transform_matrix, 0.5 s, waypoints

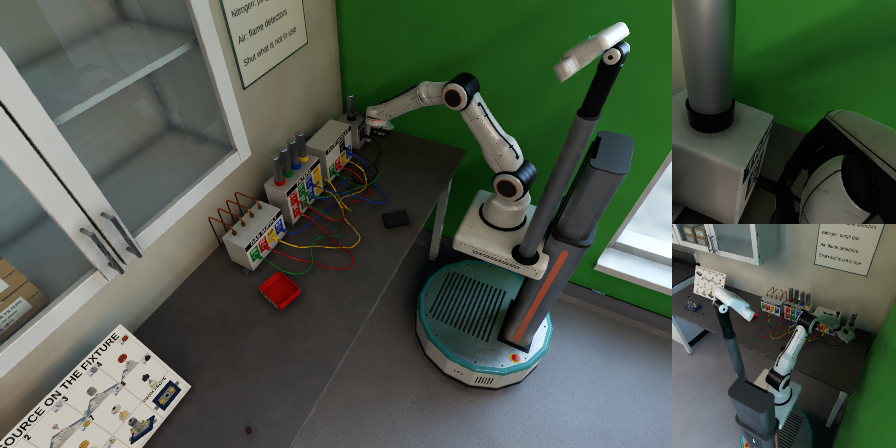R 754 -245 891, 34 -1 -94, -2 -100 0, 0, tips 23 57 155, 26 77 158, 9 64 89, -14 60 80, -31 59 72. Base. Camera -7 1182 2049, 39 -55 -73, -86 -51 -7
matrix: 0.940 -0.019 0.340 0.754 -0.017 -1.000 -0.007 -0.245 0.340 0.001 -0.940 0.891; gripper: 0.000; thumb: 0.023 0.057 0.155; index: 0.026 0.077 0.158; middle: 0.009 0.064 0.089; ring: -0.014 0.060 0.080; little: -0.031 0.059 0.072
base: 0.000 0.000 0.000

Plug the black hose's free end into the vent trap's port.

matrix: 0.937 -0.004 0.350 0.760 -0.002 -1.000 -0.005 -0.242 0.350 0.003 -0.937 0.896; thumb: 0.030 0.090 0.132; index: 0.034 0.043 0.132; ring: -0.014 0.060 0.079
base: 0.000 0.000 0.001
